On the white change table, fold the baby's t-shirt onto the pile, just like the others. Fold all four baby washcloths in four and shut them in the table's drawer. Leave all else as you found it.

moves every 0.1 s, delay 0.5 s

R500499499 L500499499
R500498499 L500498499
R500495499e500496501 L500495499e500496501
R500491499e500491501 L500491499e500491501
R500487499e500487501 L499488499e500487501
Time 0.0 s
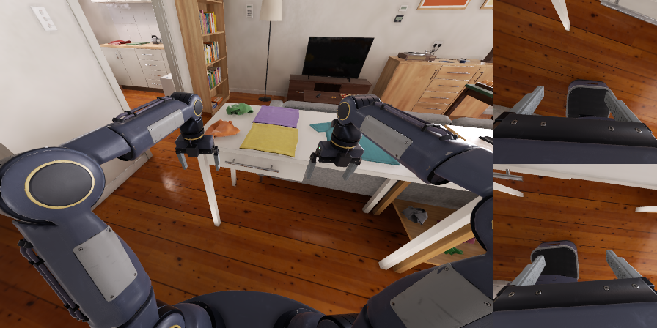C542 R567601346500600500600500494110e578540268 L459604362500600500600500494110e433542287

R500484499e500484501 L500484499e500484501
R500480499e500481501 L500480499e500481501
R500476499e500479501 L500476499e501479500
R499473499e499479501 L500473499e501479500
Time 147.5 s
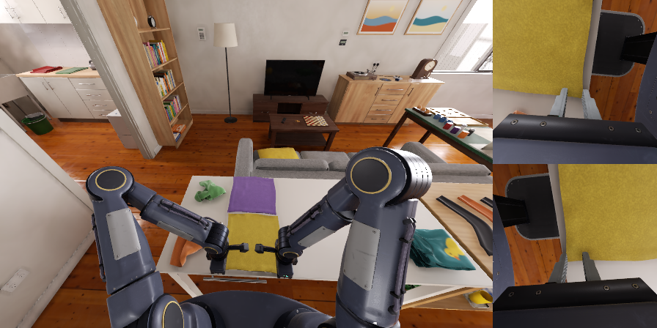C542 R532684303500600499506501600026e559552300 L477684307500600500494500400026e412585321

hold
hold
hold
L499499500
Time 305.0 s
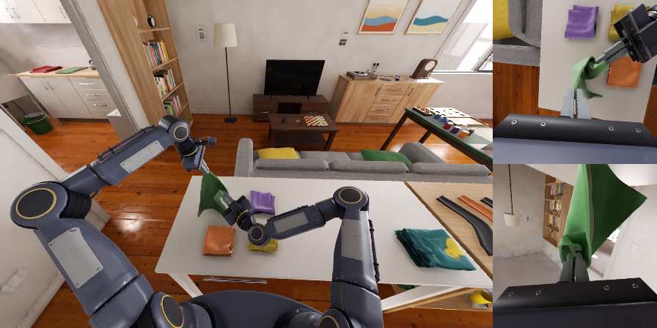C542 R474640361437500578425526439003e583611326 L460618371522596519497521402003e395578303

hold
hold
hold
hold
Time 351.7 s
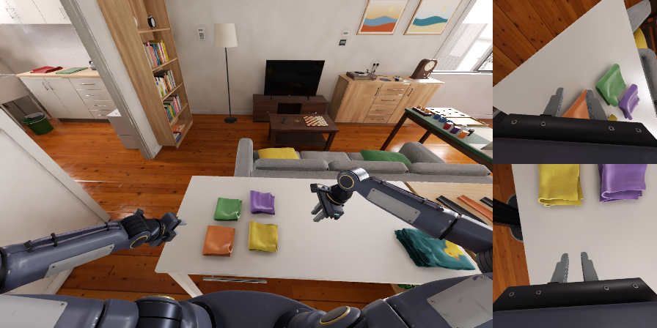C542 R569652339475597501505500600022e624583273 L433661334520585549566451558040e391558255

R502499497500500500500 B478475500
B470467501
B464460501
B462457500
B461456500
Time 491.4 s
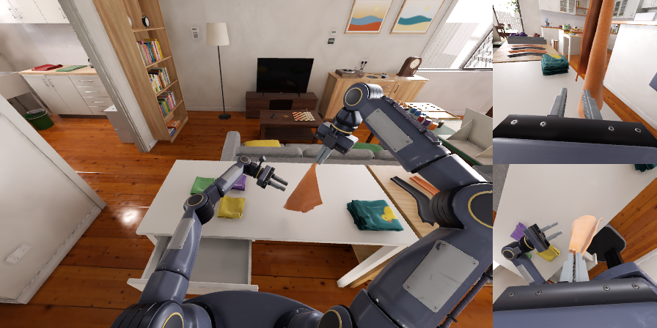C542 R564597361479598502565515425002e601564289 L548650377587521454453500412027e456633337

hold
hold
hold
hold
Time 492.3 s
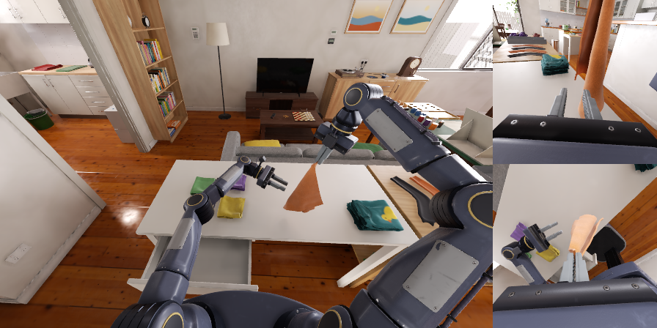C542 R564597361479598502565515425002e601564289 L548650377587521454453500412027e456633337

hold
hold
hold
hold
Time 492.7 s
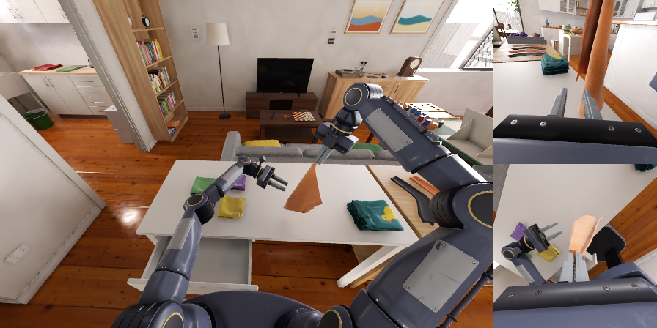C542 R564597361479598502565515425002e601564289 L548650377587521454453500412027e456633337

hold
hold
hold
hold
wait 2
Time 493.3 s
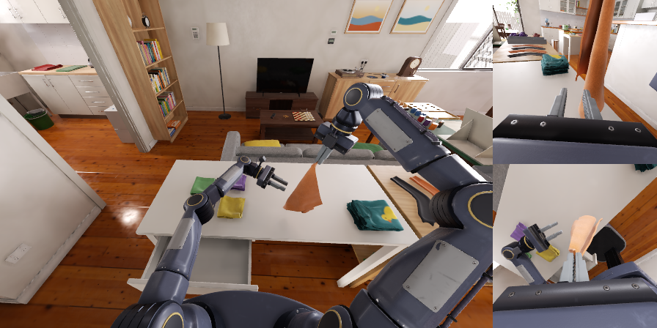C542 R564597361479598502565515425002e601564289 L548650377587521454453500412027e456633337

hold
hold
hold
hold
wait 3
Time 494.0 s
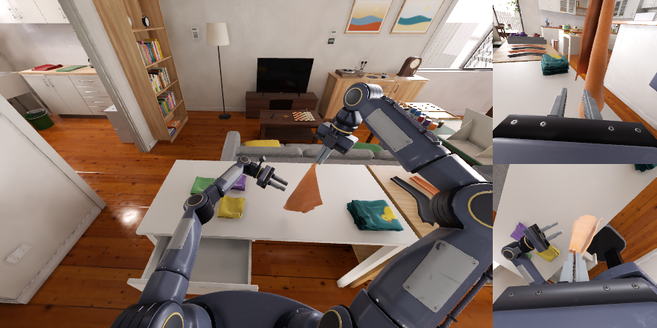C542 R564597361479598502565515425002e601564289 L548650377587521454453500412027e456633337

hold
hold
hold
hold
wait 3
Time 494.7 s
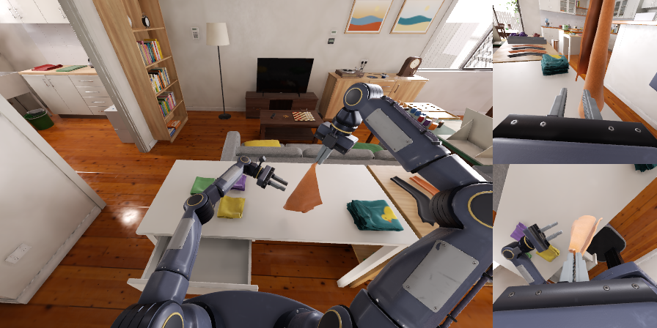C542 R564597361479598502565515425002e601564289 L548650377587521454453500412027e456633337

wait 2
L502500496500501500500
L505500494500502500497
L509500492500503500500
L511501491500503500500
L511502490500503500500
L511501490500503500500
L512501490500503500500
L511501490501502500500
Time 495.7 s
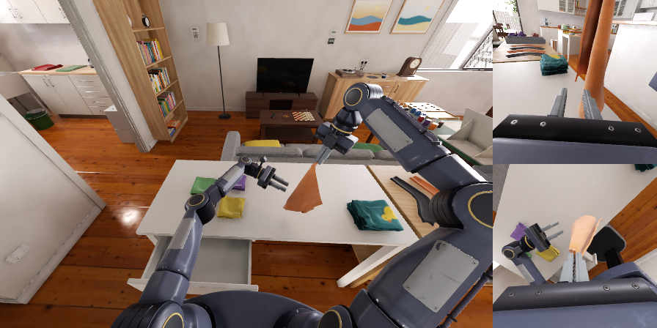C542 R564597361479598502565515425002e601564289 L549650376586521453451500413027e459633337

L509501491501502500500
L505501494500502500497
L503500496
L500499497
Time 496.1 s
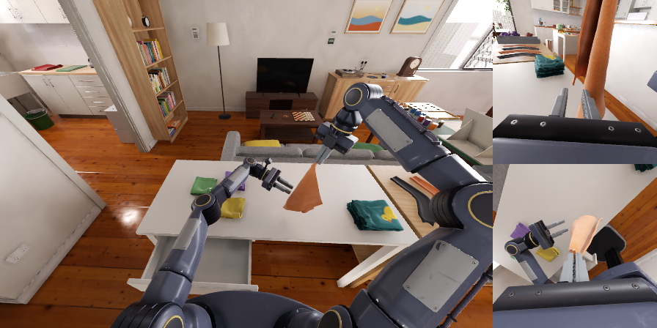C542 R564597361479598502565515425002e601564289 L555651372583521448447500415024e466632336

hold
hold
hold
hold
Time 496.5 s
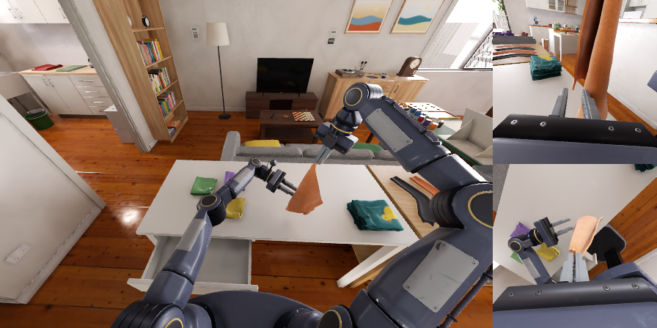C542 R564597361479598502565515425002e600564289 L559652370581521446445500417021e469632335

hold
hold
L498499498
hold
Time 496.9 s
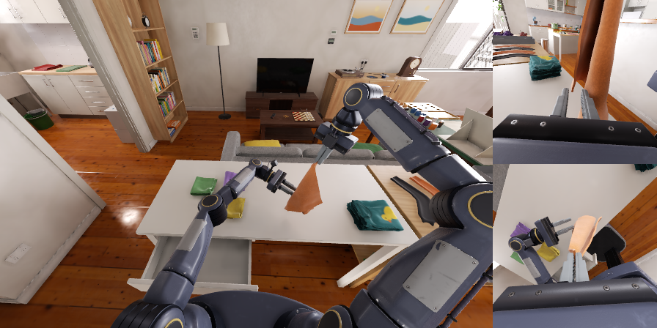C542 R564597361479598502565515425002e601564289 L559652370582521446445500417021e469632335

L498499498
hold
hold
hold
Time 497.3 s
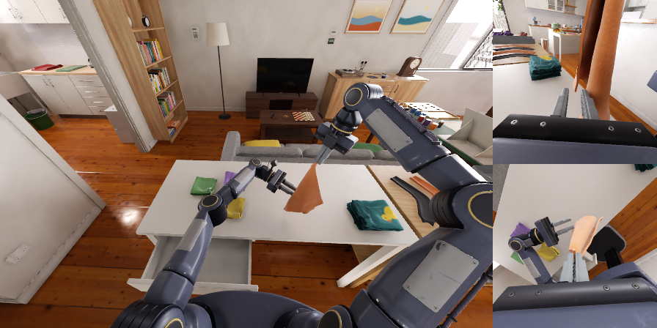C542 R564597361479598502565515425002e601564289 L559652370582521446445500417021e469632335

hold
hold
hold
hold
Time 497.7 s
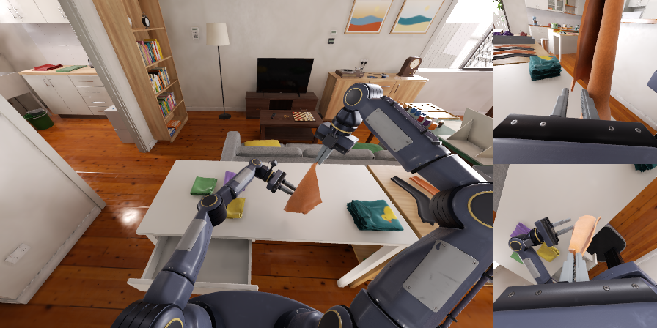C542 R564597361479598502565515425002e601564289 L558652370582521446445500417021e468632335

hold
hold
hold
hold
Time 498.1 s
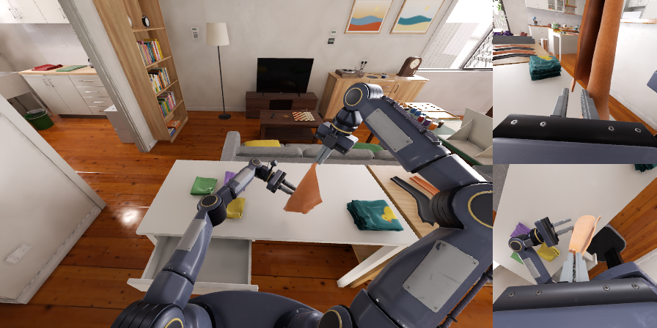C542 R564597361479598502565515425002e601564289 L558652370582521446445500417021e468632335

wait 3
L501499497
L503500495
L505500494
L506501494
L508501493
L508501492
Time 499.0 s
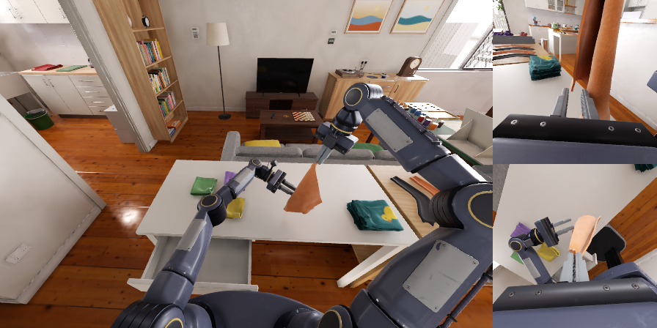C542 R564597361479598502565515425002e601564289 L559652369582521446445500417021e468632335

L507501493
L507501493
L508501493
L507501493500499500500
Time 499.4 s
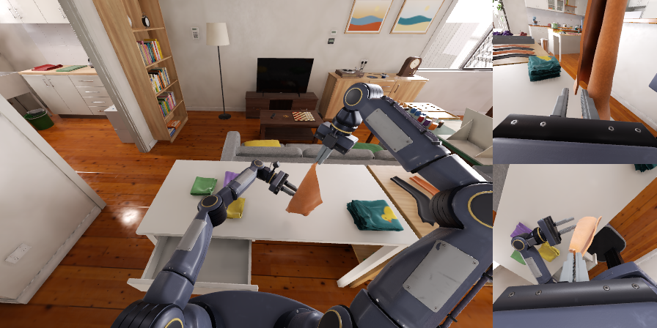C542 R564597361479598502565515425002e601564289 L563653367581521446445500417021e469633335

L505500494
L503500495
L502500497
hold
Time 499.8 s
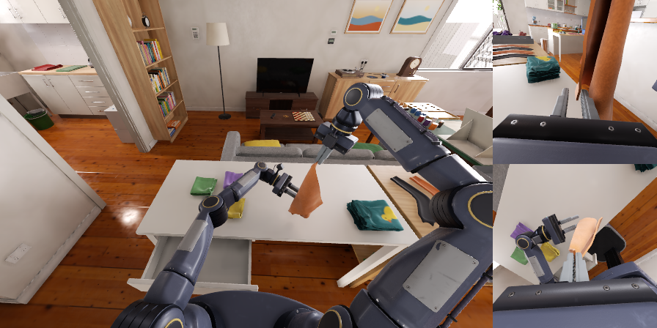C542 R564597361479598502565515425002e600564289 L567654364582521446445500417021e470634335

hold
hold
hold
hold
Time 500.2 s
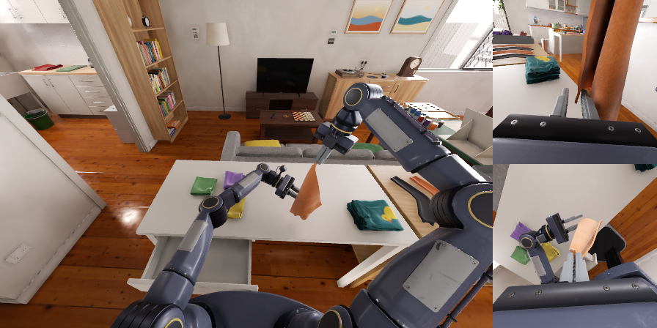C542 R564597361479598502565515425002e600564289 L568654363582521447445500416021e469634335

R499499499501497500500
R499499499502494500500
R499499499502492500500
R499499498502490499500
R498499498502489499500
R498499499503489500500
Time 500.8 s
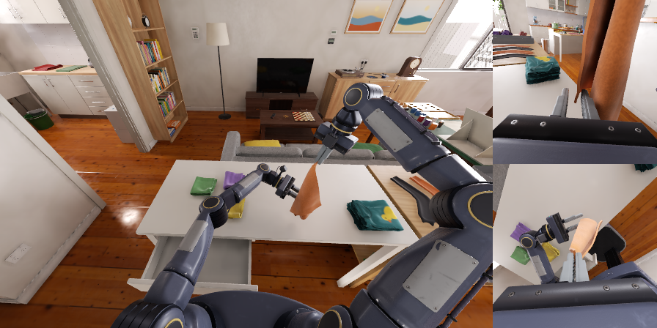C542 R564597361479598502566516427002e601564289 L568654363582521447445500416021e470634334

R499499499503489500500
R499499499502489500500e502506505
R499499499502489500500 Le503503499
R499500499502489500500
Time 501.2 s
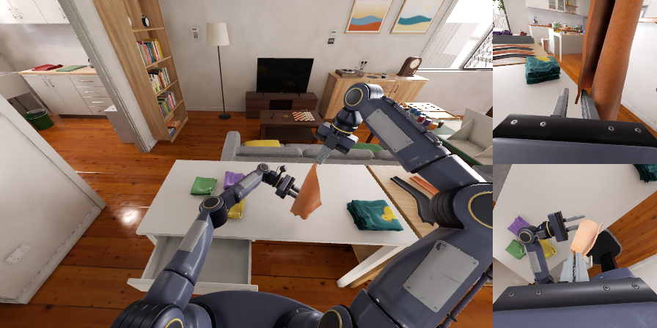C542 R564597361479598502576517437002e601565289 L568654363582521447445500416021e470634334

R499499498503488499500
R499499498503489499500
R498499498502491500500
R498499499501494500500
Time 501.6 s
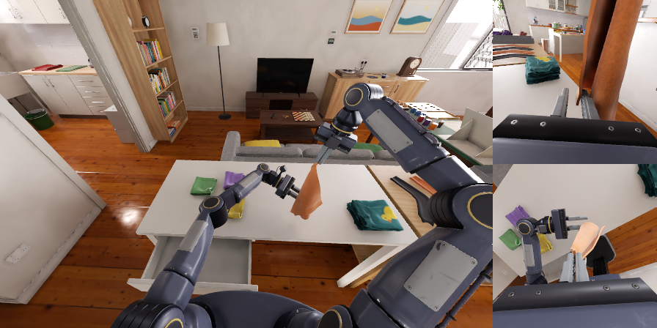C542 R564597361478598502586520453002e602566290 L568654363582521447445500416021e470635334

R499499499501497500500
hold
hold
hold
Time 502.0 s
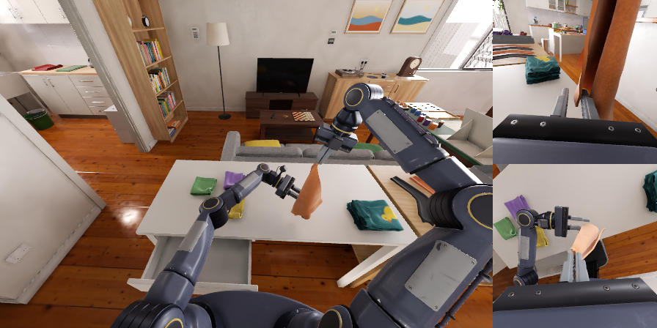C542 R564597361479598502592521467002e602567291 L568654363582521447445500416021e470635334

hold
hold
R498499499500499500500
hold
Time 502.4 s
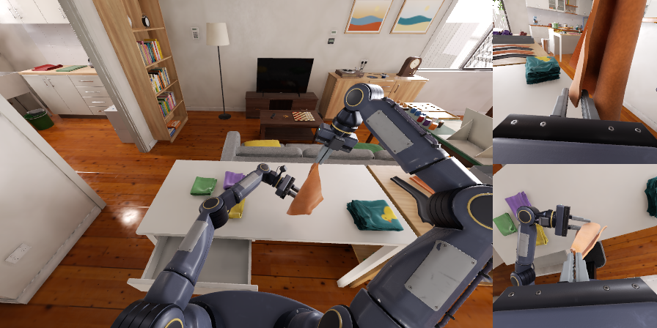C542 R564597361479598503593521468002e602567291 L568654363582521447445500416021e470635334

R498499499
hold
hold
hold
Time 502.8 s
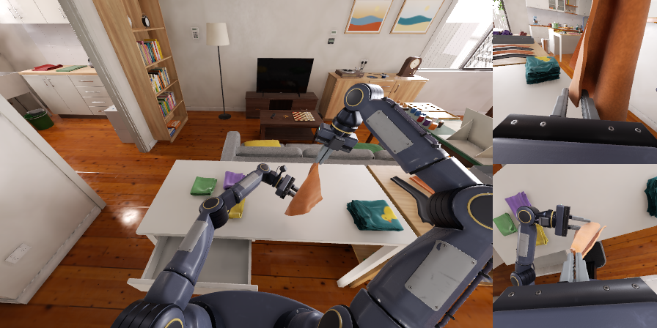C542 R564597361478598502593521469002e602567291 L568654363582521447445500416021e470635334

hold
hold
hold
hold
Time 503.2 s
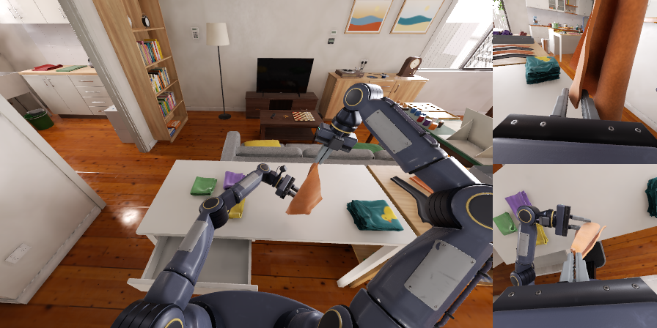C542 R564597361478598502593521469002e602567291 L568654363582521447445500416021e470635334

hold
hold
hold
hold
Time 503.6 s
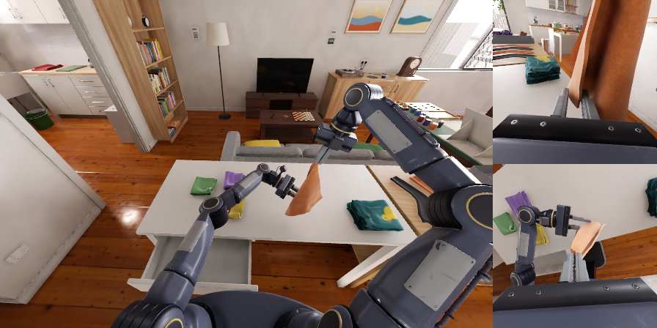C542 R564597361478598502593521469002e602567291 L568654363582521447445500416021e470635334

hold
hold
hold
hold
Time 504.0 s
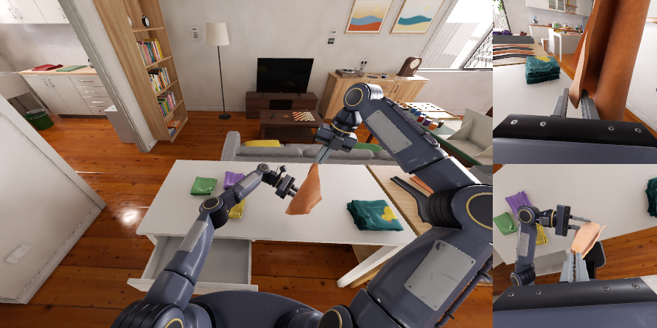C542 R564597361478598502593521469002e602567291 L568654363582521447445500416021e470635334

hold
hold
hold
hold
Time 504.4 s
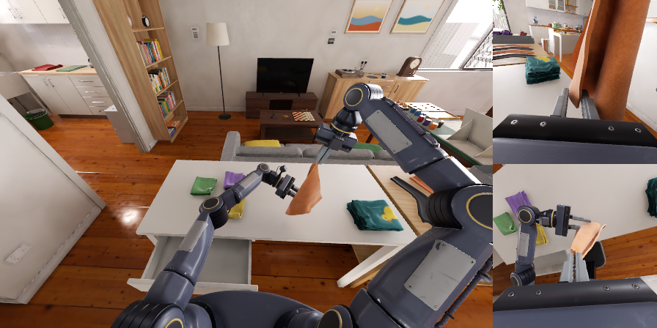C542 R564597361478598502593521469002e602567291 L568654363582521447445500416021e470635334

hold
hold
hold
hold
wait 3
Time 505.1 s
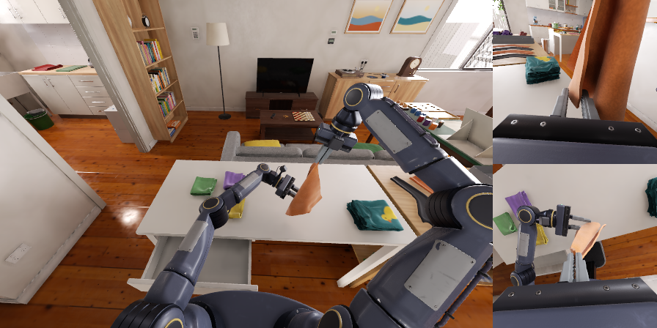C542 R564597361478598502593521469002e602567291 L568654363582521447445500416021e470635334

hold
hold
hold
hold
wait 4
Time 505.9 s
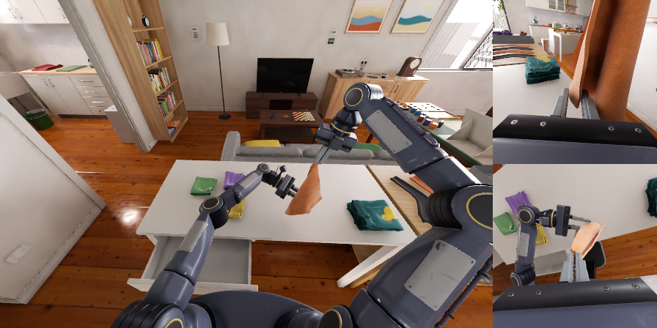C542 R564597361478598502593521469002e602567291 L568654363582521447445500416021e470635334

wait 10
L499499498500500500490
L499499498500500500490
L499499499500500500490
hold
L498499498500500500493
L498499498500500500494
L498499499500500500494
hold
hold
hold
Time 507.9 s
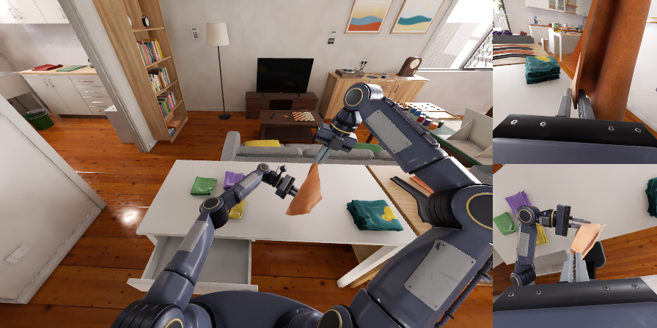C542 R564597361478598502593521469002e602567291 L568654363582521447445500416011e470635334

hold
hold
hold
hold
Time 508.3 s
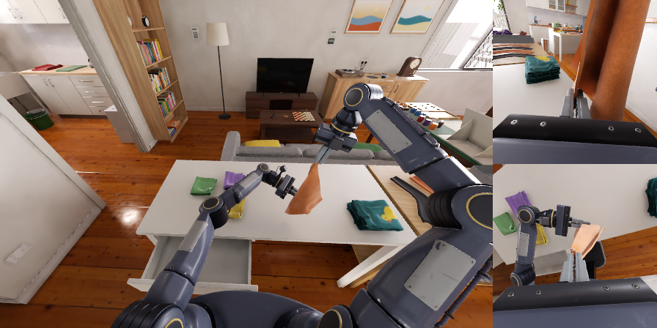C542 R564597361478598502593521469002e602567291 L568654363582521446445500416003e470635334

hold
hold
hold
hold
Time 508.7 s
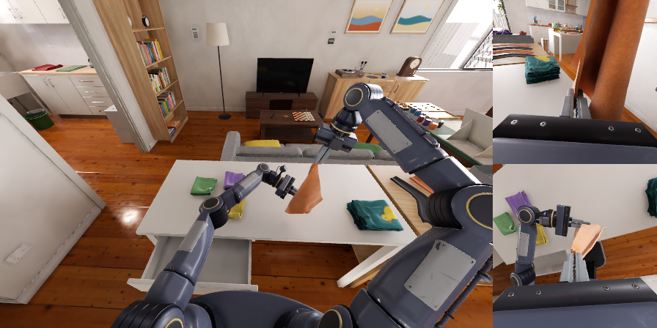C542 R564597361478598502593521469002e602567291 L568654363582521446445500416003e470635334

hold
hold
hold
hold
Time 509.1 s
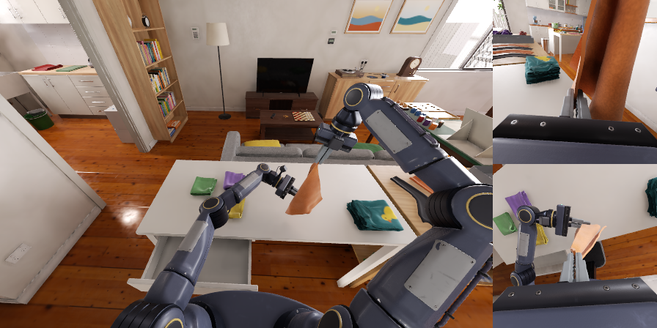C542 R564597361478598502593521469002e602567291 L568654363582521446445500416003e470635334

hold
hold
hold
hold
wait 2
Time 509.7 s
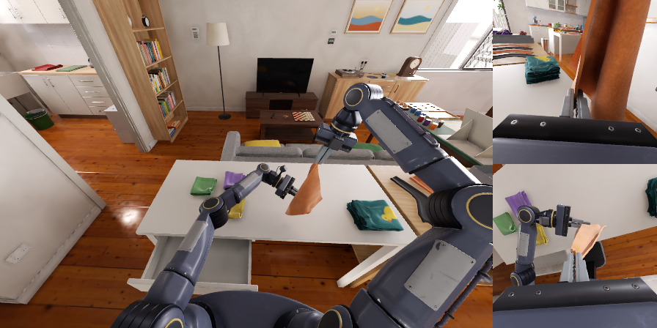C542 R564597361478598502593521469002e602567291 L568654363582521446445500416003e470635334

hold
hold
hold
hold
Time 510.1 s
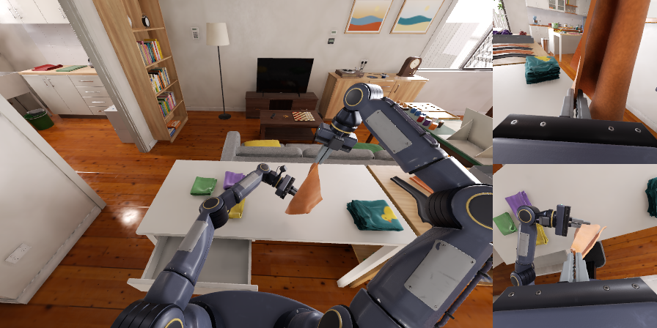C542 R564597361478598502593521469002e602567291 L568654363582521446445500416003e470635334

hold
hold
hold
hold
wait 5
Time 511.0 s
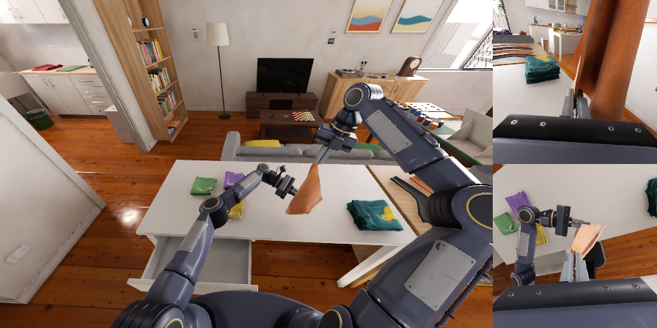C542 R564597361478598502593521469002e602567291 L568654363582521446445500416003e470635334

hold
hold
hold
hold
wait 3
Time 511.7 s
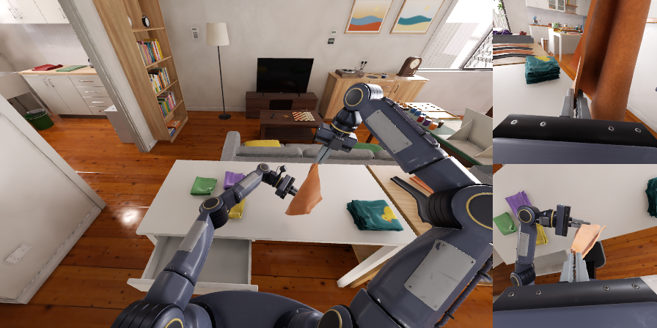C542 R564597361478598502593521469002e602567291 L568654363582521446445500416003e470635334

hold
hold
hold
hold
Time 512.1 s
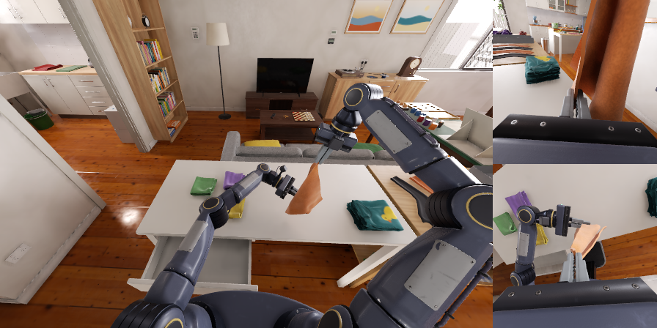C542 R564597361478598502593521469002e602567291 L568654363582521446445500416003e470635334

R500499499501497501500 L495497501501498501500
R501498499502493502500 L489495504502496503500
R501498499503490503500 L484494507503494505500
R502499499504487504500e507509502 L481493508503493506500
R503499500505486505500 L480492508503493507500
R503499500504486505500 L481492507503492506500
R502498500504486505500 L480492507504492506500
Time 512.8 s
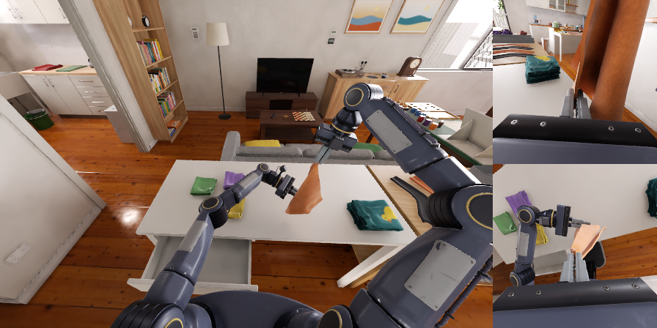C542 R564597361477597502593522472002e603567291 L567654364583523448447500415003e465635335

R502499500505486504500 L480492506503492507500
R502499500505487504500 L482491504503493507500e478488500
R502498500505487505500 L483491503503493507500e479485499
R502499500506488506500 L483490503503494507500e482479499
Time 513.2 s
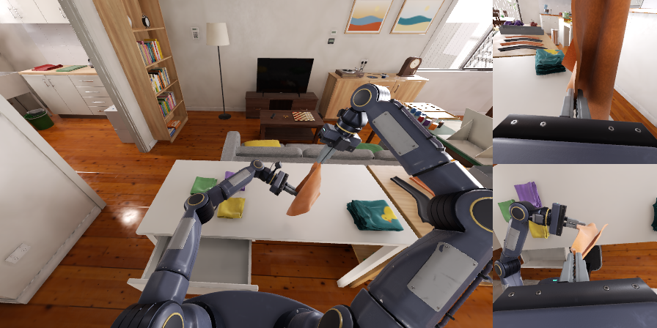C542 R566597362471595503595530492002e606571291 L560651368585533458456499410003e451630337

R502500501507488507500 L482490502503494508500e483477498
R502500501507488506500 L483490501503495509500e486478497
R502500502507488506500 L483490501503495509500e487477496
R502500502507489507500 L484489501502495508500e490475496
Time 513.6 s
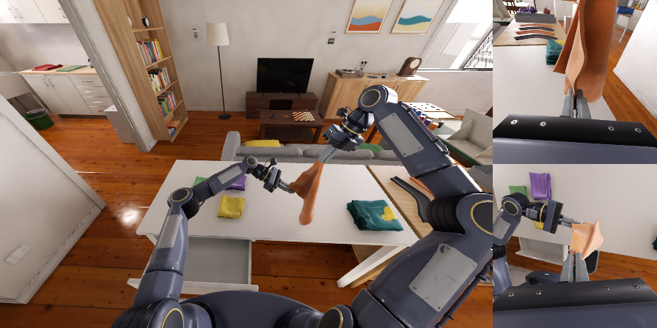C542 R567596362463593503592536513002e608574291 L552648370585543470467500406003e440623338

R502501501507489507500 L484489501503495508500e490476495
R502501501507488506500 L484488501503495508500
R502502502507488506500 L484489501502495509500
R501502502507488507500 L485489502502495509500
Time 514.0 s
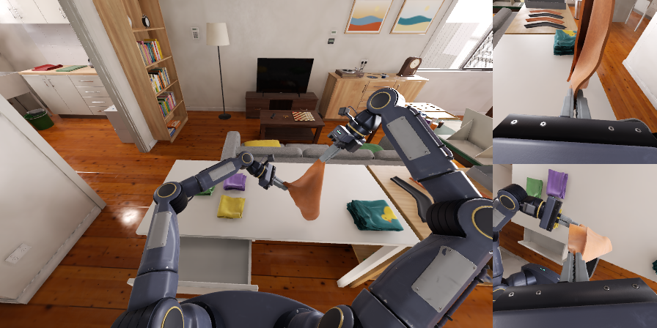C542 R569597363453588505583542537002e611579291 L543643372580557481477501403003e433613336

R501502501507489507500e504517507 L486488501503495509500
R500502501509490507500 L486488500503496509500
R500503502510491507500 L486488500502497509500
R500504502510491508500 L486488500502498510500
